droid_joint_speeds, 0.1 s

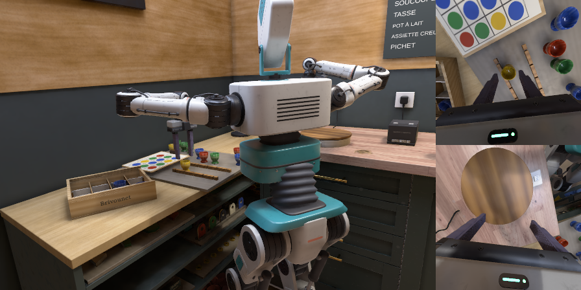R joints 155 79 -133 118 -70 104 -143, 338 -384 213, 0 0 -100, 0 100 0, 128. L joints 101 57 -99 113 -85 87 71, 419 258 92, 0 0 -100, 28 -96 0, 59. Torso joints 327. Base. Camera -813 595 457, 90 -37 -25, -39 -92 -5

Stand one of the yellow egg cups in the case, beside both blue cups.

[0.00, -0.01, 0.00, 0.00, 0.00, 0.00, 0.00, 0.00, -0.13, 0.00, -0.05, 0.01, -0.13, -0.12, 0.01, 0.54, 0.000, 0.000, 0.000, 0.00]
